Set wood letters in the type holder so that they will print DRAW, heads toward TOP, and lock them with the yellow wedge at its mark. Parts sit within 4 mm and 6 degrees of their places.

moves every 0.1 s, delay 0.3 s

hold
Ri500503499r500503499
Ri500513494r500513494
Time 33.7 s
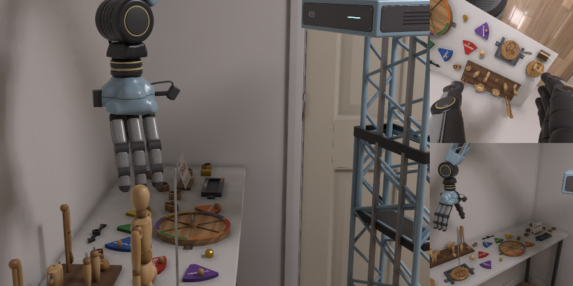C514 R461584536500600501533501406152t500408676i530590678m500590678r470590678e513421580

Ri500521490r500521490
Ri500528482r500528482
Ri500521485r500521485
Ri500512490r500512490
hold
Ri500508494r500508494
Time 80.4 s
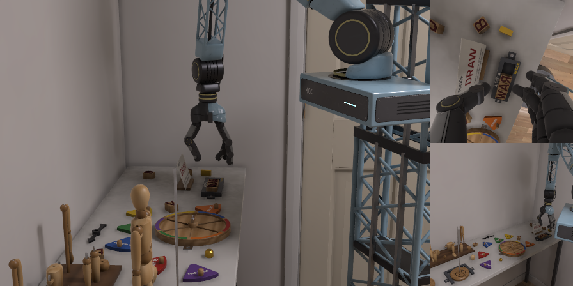C514 R497634735500600500599500514045t500465676i530561686m500533678r470566686e516453704

R476500512500466500500i500497499r500495500
R476500511500466500500i500497499r500495500
R477500512500465501500i500496499
R477500512500465501500i500495499r500496499
R477500513500466501500i500495499r500497499
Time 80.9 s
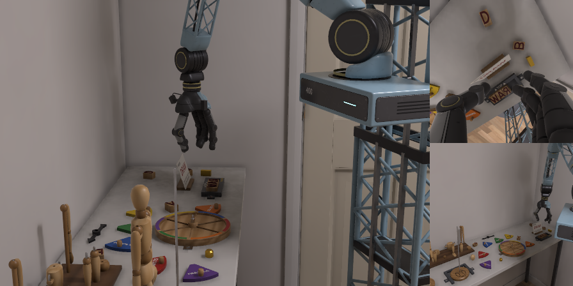C514 R483626742501600500566500575045t500465676i530555686m500533678r470558686e518452705

R476500512500466500500i500495499r500497499e505511519
R477500512500466500500i500495499r500496499
R477499513500466501500i500495499r500495499
R477500512500466501500i500495499r500495499
R477500512500465500500i500496499r500495499
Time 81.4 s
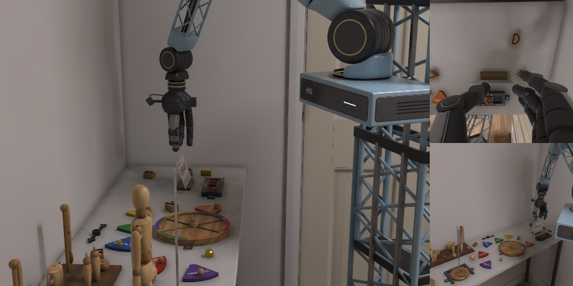C514 R471626749501600500507500600045t500465676i530548684m500533678r470552685e519457714

R476500512500465500500i500496498r500496499
R477501513500466501500i500496498r500496499
R477504513500466501500i500496498r500496499
R479513512500467501500i500496498r500496498e500526521
R480523510500470500500i500496498r500496498e497533521
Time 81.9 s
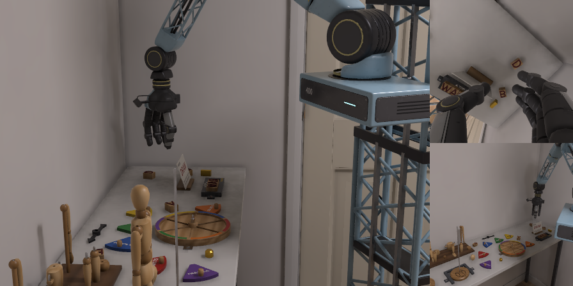C514 R458626755501600500445501583045t500465676i530542683m500533678r470545684e521465723

R485533508501477500500i500496498r500496498
R490538506501485501500i500496498r500496498
R495534502500493501500r500496498
R499526501500498501500r500496498
R500515500r500496498
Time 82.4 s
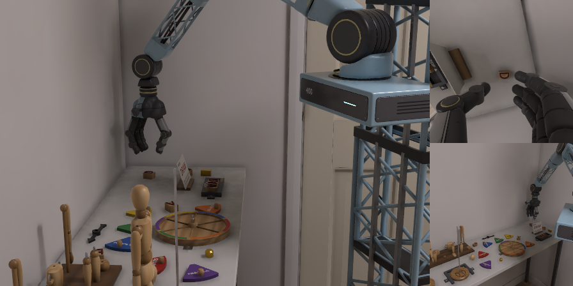C514 R447635762501600500409501540045t500465676i530535679m500533678r470539681e519480734

R500506499
hold
hold
hold
hold
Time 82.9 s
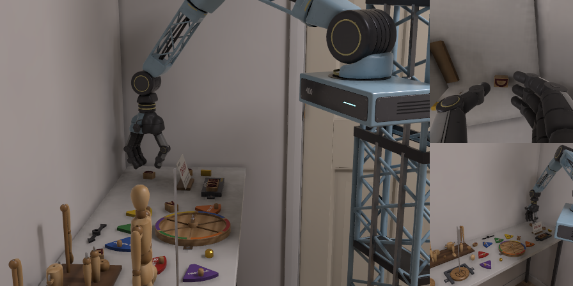C514 R445647762500600500406500534045t500465676i530533678m500533678r470533678e516489736

hold
R500503500
R500507500
R500514500
R500518501
R500515501
R500508500
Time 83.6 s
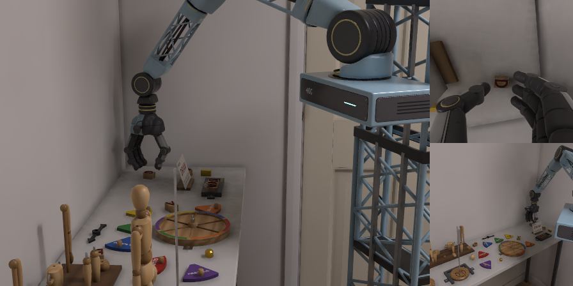C514 R446648762500600500406500534045t500465676i530533678m500533678r470533678e516490736

R500503500
hold
hold
hold
hold
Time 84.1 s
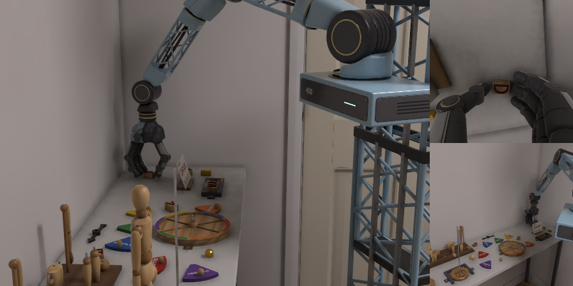C514 R446655762500600500406500534045t500465676i530533678m500533678r470533678e514495737

Rt500506500m500498501
hold
Rt500506500m500498501
Rm500497501
Rm500496500
Rm500496500
Rm500495499
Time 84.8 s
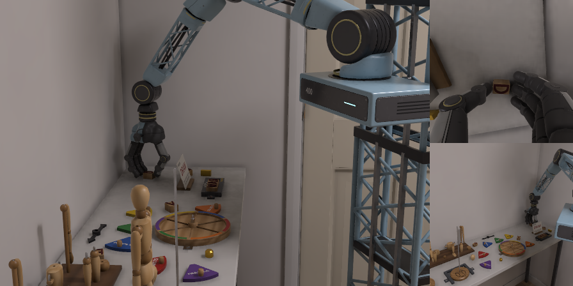C514 R446655762500600500406500534039t500470676i530533678m500531679r470533678e514495737

Rm500495499
Rm500495499
Rt500501499
Rt500502499
Rt500503498m500496499
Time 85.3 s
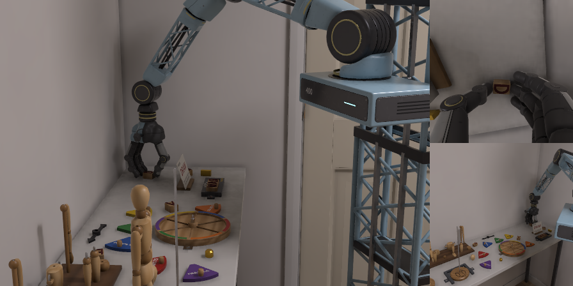C514 R445655762500600500406500534033t500471676i530533678m500527679r470533678e514495737

Rt500504498
R501495499500501500500t500504498
R502489499500502500500
R505476498500508500500
R510464496500515500500e510465492
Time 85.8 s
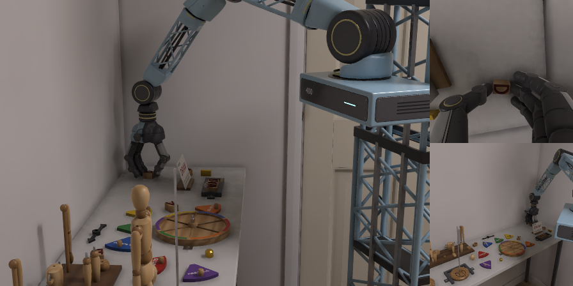C514 R446655762500600500406500535032t500471675i530533678m500527679r470533678e514495737

R518456492500526500500e511454485
R525454490500535500500e511449478
R528457488500541500500e510449473
R530463488500544500500e508454471
R531476487500545500500e503464471
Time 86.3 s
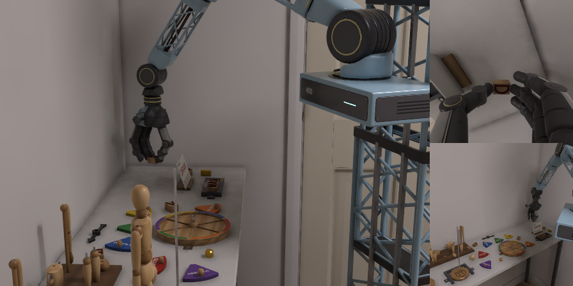C514 R452638760499600501421499561032t500472675i530533678m500527679r470533678e518481732

R531488487500545499500e498475473
R530496487500545499500e494483474
R530499488501544499500e493486475
R531500488501544499500
R531500488501545499500
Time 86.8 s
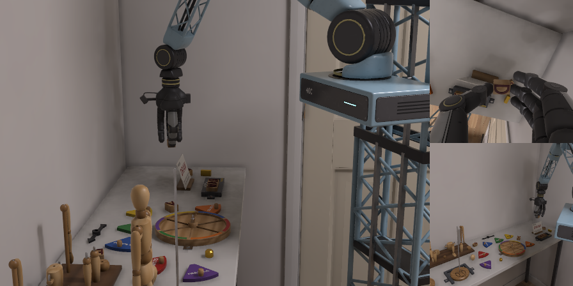C514 R468624754499600502491498600032t500472675i530533678m500527679r470533678e521459718

R530500488500545499500
R530500487500544499500
R530500488500544498500
R530502487500544498500
R528508488500542499500
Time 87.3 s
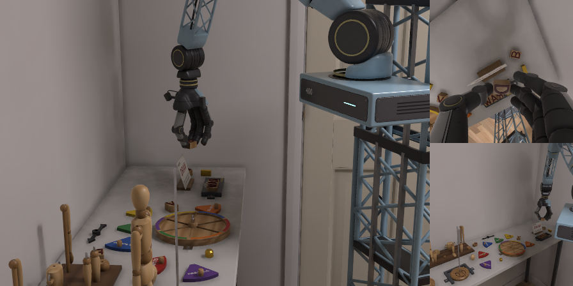C514 R484624747502600503568497573032t500472675i530533678m500527679r470533678e518452705

R526516490500538499500e492507499
R520526492500529498500e489516508
R514534494500519498500e488523515
R506532497500509499500e489524516
R502526499500503500500e492520514
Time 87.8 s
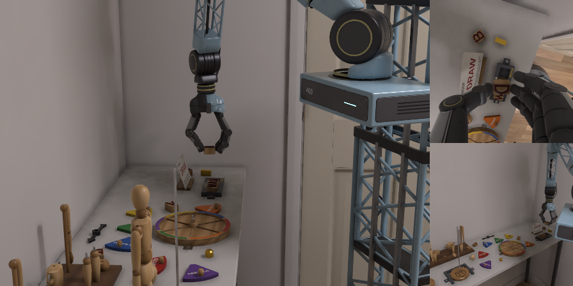C514 R498627742505600500599495511032t500472675i530533678m500527679r470533678e514452700

R501515500
R501506500
R500501500
hold
hold
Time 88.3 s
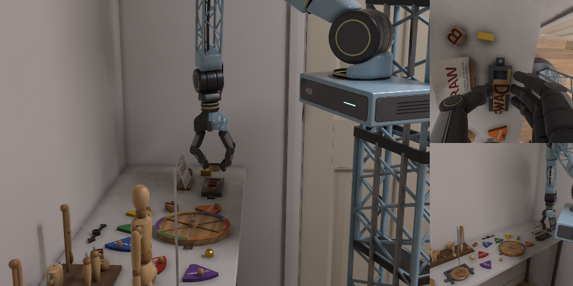C514 R502642740506600499600494492032t500472675i530533678m500527679r470533678e509462707

hold
R500501499t500499501i500537504r500537504
R500503499t500502500i500589481m500491497r500589481
R500507500t500505499i500577485m500487496r500577485
R500509500t500507498i500541487m500486496r500541487
R500507500t500508498i500500501m500488496r500500501
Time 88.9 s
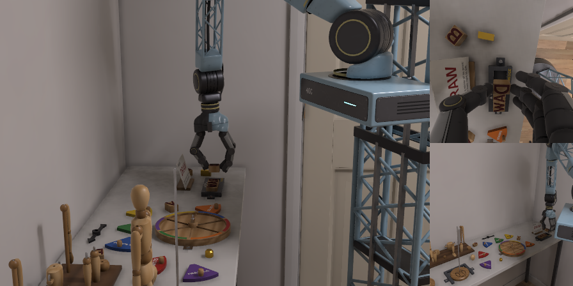C514 R502643740506600499600494493033t500471675i530549682m500527679r470549682e509463707

R500504500i500492505r500492505
Ri500492505r500492505
R500501501i500493504r500493504
Ri500493503r500493503
R500500500
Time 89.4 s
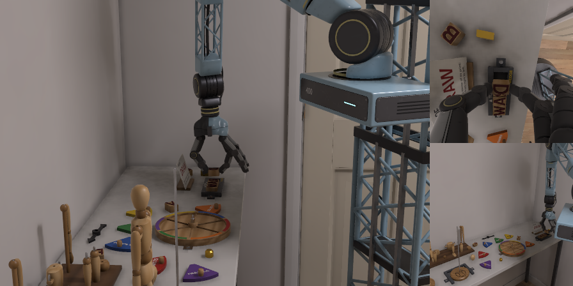C514 R502646740506600499600494493031t500470675i530605671m500525678r470605671e508466709

Ri500496502r500496502
hold
hold
R501502500
R501505499
R501508499
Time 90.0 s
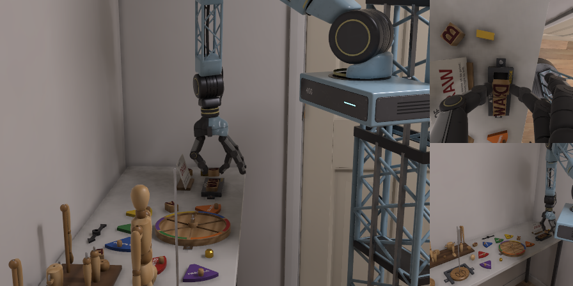C514 R502646740506600499600494493031t500471675i530596676m500525678r470596676e508466709

R500509500
R500508500
R500506499
R499503498
R498501498
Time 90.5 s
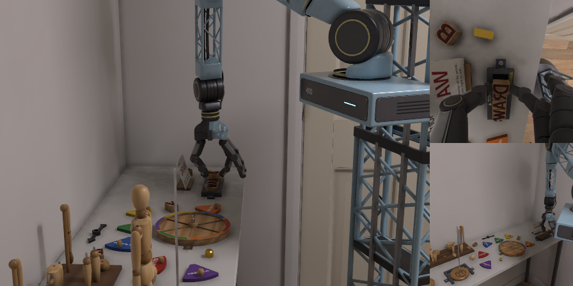C514 R502650740506600499600494493031t500471675i530595676m500525678r470595676e508468711

R499501498500500502500
R501502498501500503500
R502503499501500504500
R502502499500500504500
R502501499
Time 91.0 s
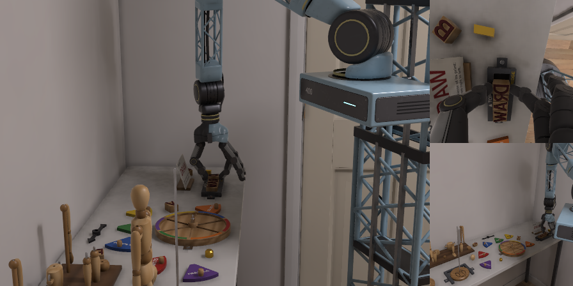C514 R502651739505600500600495493031t500471675i530595676m500525678r470595676e508470712

R501500500500500501500
Ri500499500m500489497r500499500
hold
R501500500
hold
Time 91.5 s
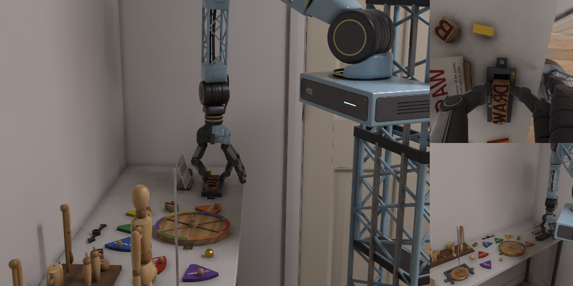C514 R502652739500600500600500493031t500471675i530595676m500525678r470595676e513469719

Rt500506498m500492498
R500501500t500502499m500497499
Rt500499500m500501500
hold
Rt500499500m500501500
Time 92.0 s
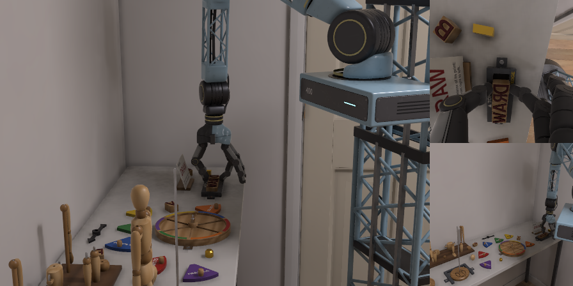C514 R502652739500600500600500493031t500471675i530594676m500525678r470594676e513469719

Rm500502500
Rt500497500m500504500
Rt500494500i500510495m500509500r500510495
Rt500494500i500519489m500510501r500519489
R500498500t500497500i500520489m500509501r500520489
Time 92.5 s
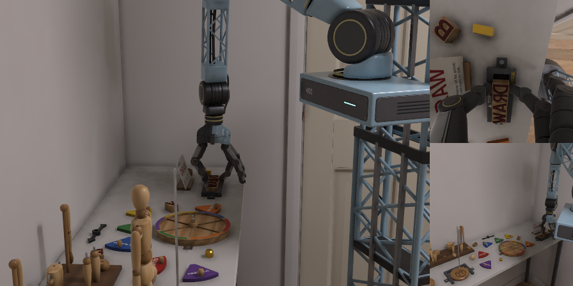C514 R502652739500600500600500493034t500468676i530594676m500526678r470594676e513469719

R500494500t500501500i500519487m500507501r500519487
R500487500i500513491m500501500r500513491
R500482499t500501500i500509493m500498500r500509493
R500485499i500505495m500496500r500505495
R501491500i500502498r500502498
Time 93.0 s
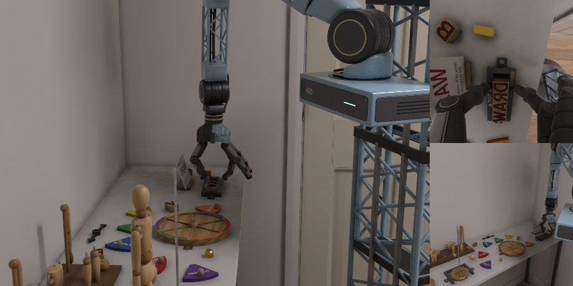C514 R502651739500600500600500493049t500464676i530617663m500537678r470617663e513468718

R500496501r500501499
Ri500505496r500505496
hold
Ri500503497r500502498
Rt500501500i500496503r500496503
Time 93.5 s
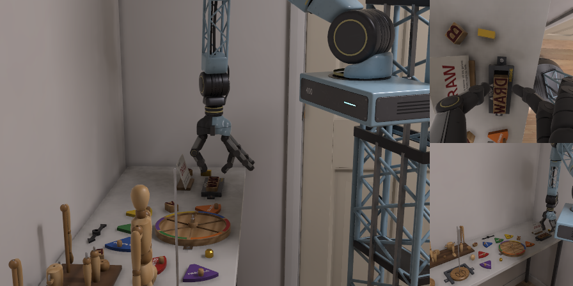C514 R502645739500600500600500493045t500465676i530621660m500533678r470621660e515463715

Ri500489509r500489509
Ri500488509r500488509
Ri500488509r500488509
Ri500488508r500488508
Ri500487508r500487508
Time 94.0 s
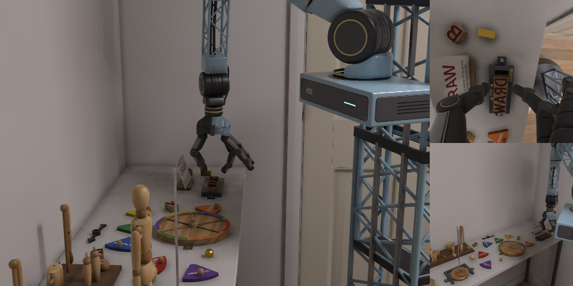C514 R502645739500600500600500493045t500465676i530621660m500533678r470621660e515463715

Ri500487507r500487507
Ri500487507r500487507
Ri500487506r500487506
Ri500486506r500486506
Ri500486505r500486505
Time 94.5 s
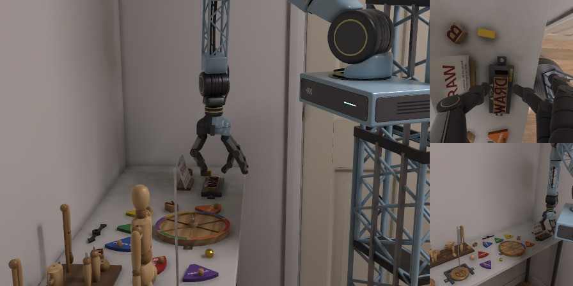C514 R502645739500600500600500493044t500465676i530600674m500533678r470600674e515463715

Ri500486505r500486505
Ri500486504r500486504
R501499500i500486504r500486504
R501497500500499500500i500486503r500486503
R500494501500498500500i500486503r500486503
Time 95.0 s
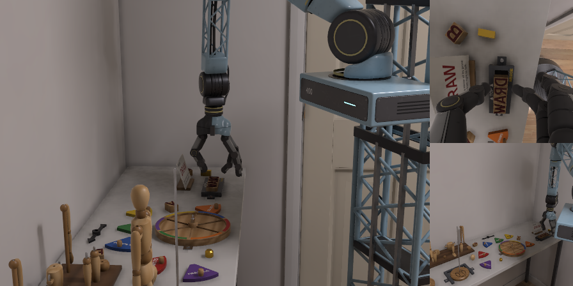C514 R502645739500600500600500493044t500465676i530580682m500533678r470581682e515463715

R499493502500495500500i500489501r500489502
R499493504500490500500i500492501r500491501
R499496508500486500500i500495500
R498498510500482500500i500495500r500496500
R498500511500480500500r500497499
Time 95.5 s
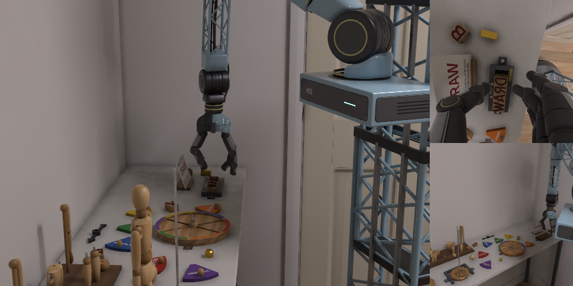C514 R502643739500600500600500499044t500465676i530561686m500533678r470561686e516461714

R498500511500480500500i500496499r500497499
R499500511500480500500i500496499r500497499
R499500510500480500500i500496499r500496499
R499500510500480500500i500495499r500495499
R498500511500480500500i500495499r500495499
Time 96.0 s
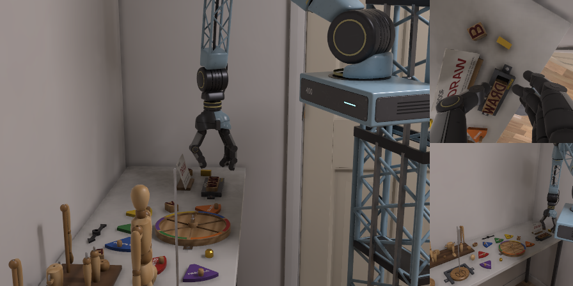C514 R501642744500600500596500529044t500465676i530555686m500533678r470555686e518461717

R498500511500480500500i500495499r500495499
R499500511500480500500i500495499r500495499
R498499510500480500500i500495499r500495499
R498499510500480500500i500496499r500495499
R498500511500480501500i500496499r500496499e512502513
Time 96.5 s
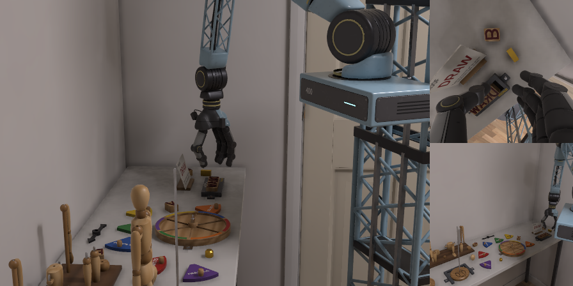C514 R500642750500600500578500563044t500465676i530548684m500533678r470549684e521462721

R499500511500480501500i500496498r500496499e513502514
R499499511500480500500i500496498r500496498e511502512
R498499510500480500500i500496498
R498500510500480500500i500496498r500497498
R499500511500480500500i500496498r500496498
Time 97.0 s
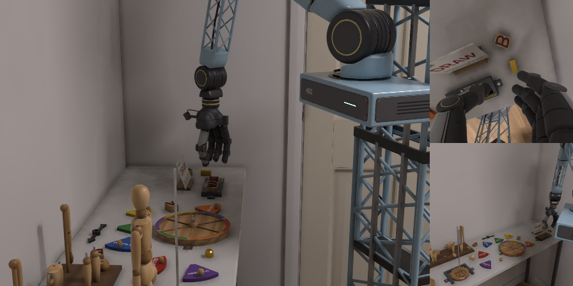C514 R499642756500600500549500587044t500465676i530542683m500533678r470542683e526463727

R499500510500481500500i500496498r500496498
R498500509500483500500i500496498r500496498
R499503507500487500500r500497498
R499507504500491500500
R500511502500495500500
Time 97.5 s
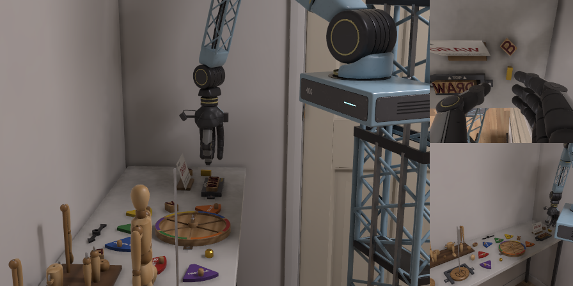C514 R498642762500600500510500599044t500465676i530534679m500533678r470535679e530465732

R500512501
R500509500
R500504500
hold
hold
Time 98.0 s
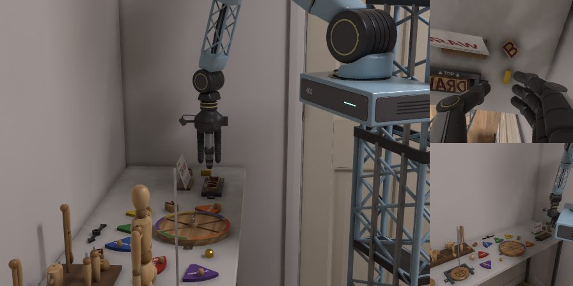C514 R498646764501600500498500600044t500465676i530533678m500533678r470533678e531469736

hold
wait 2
R501496500500502501500
R501492500500507501500
R502488501500516501500
R503487502500526501500
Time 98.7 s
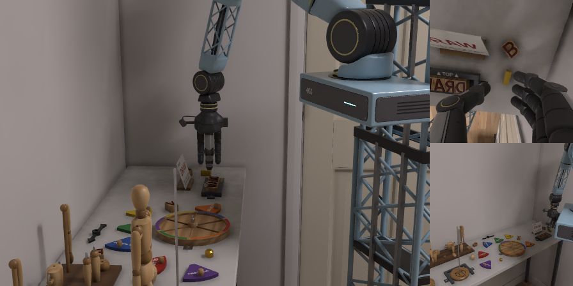C514 R498647764500600500499500600044t500465676i530533678m500533678r470533678e530470736

R503491504501537502500
R503497505501544502500
R500500504501547502500
R497500505502547502500
R495500503503547502500
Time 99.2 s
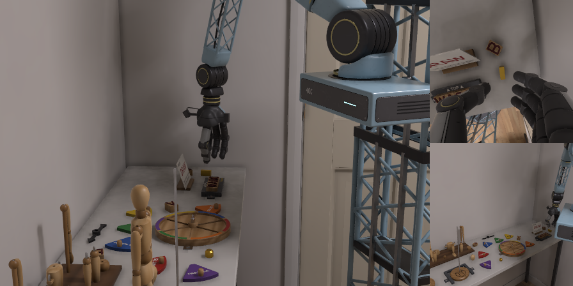C514 R499642765497600501544500590044t500465676i530532678m500533678r470533678e530465733

R494500501503547501500e473503476
R493500500503545500500
R493500500503541500500
R495502499502531500500
R497505499501520500500
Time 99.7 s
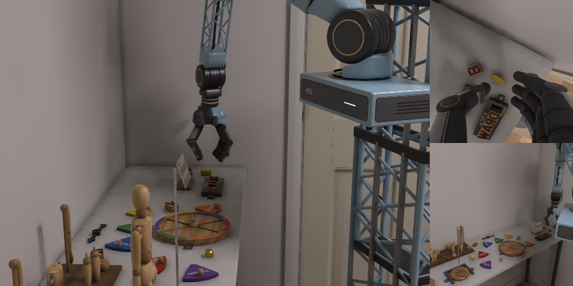C514 R497642767498600507597500523044t500465676i530532678m500533678r470533678e520465723

R499510501501510500500
R499512500
R500509500
R500504500500500500500
hold
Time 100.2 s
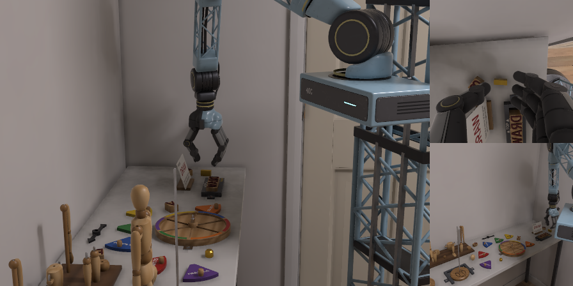C514 R495644767502599510598500481044t500465676i530532678m500533678r470533678e509470714

hold
hold
hold
hold
R501503499
R501507499
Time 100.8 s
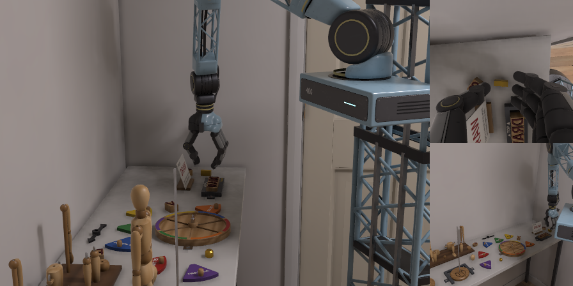C514 R495647767502599510598500480044t500465676i530532678m500533678r470533678e508472714

R501513499
R501516500
R501514500
R501508499
R500503499
hold
